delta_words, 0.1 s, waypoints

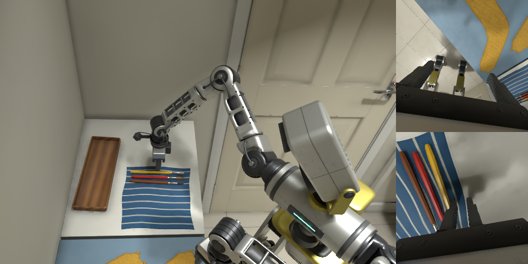R -50 1145 969, 0 100 0, -5 0 100, 20. L 128 918 413, 0 100 0, -67 0 75, 110. Base. Camera 1170, 7 70 71, 100 -9 0

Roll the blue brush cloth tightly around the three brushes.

R down 12 tipnear 1 L up 1 B500500500
